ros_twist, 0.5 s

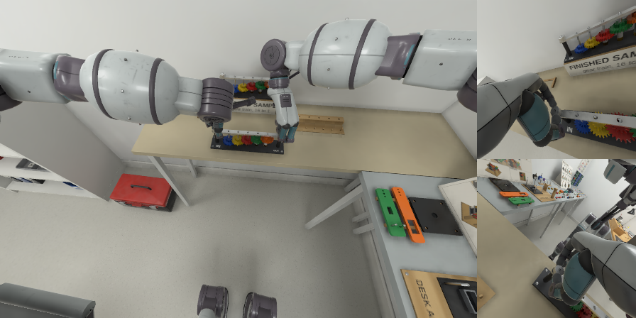R 647 -79 78, 0 0 -100, -96 -29 0, 9, tips 24 37 132, 27 78 135, 8 54 91. L 633 167 79, 0 1 -100, -80 -61 0, 9, tips 25 -37 132, 26 -77 135, 8 -55 91. Base. Camera 206 10 577, 53 8 -84, 15 -99 0

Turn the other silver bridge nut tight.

right_twist: {linear: {x: 0.008, y: 0.001, z: 0.001}, angular: {x: -0.02, y: 0.01, z: -1.83}}
right_gripper: {position: 0.000}
right_thumb: {thumb_x: 0.000, thumb_y: 0.011, thumb_z: -0.004}
right_index: {index_x: 0.002, index_y: -0.010, index_z: -0.004}
right_middle: {middle_x: 0.000, middle_y: 0.000, middle_z: -0.011}
left_twist: {linear: {x: 0.006, y: -0.001, z: -0.001}, angular: {x: 0.02, y: 0.00, z: -1.82}}
left_gripper: {position: 0.000}
left_thumb: {thumb_x: 0.001, thumb_y: -0.009, thumb_z: -0.002}
left_index: {index_x: 0.001, index_y: 0.010, index_z: -0.004}
left_middle: {middle_x: 0.000, middle_y: 0.000, middle_z: -0.011}
cmd_vel: {linear: {x: 0.000, y: 0.000}, angular: {z: 0.000}}
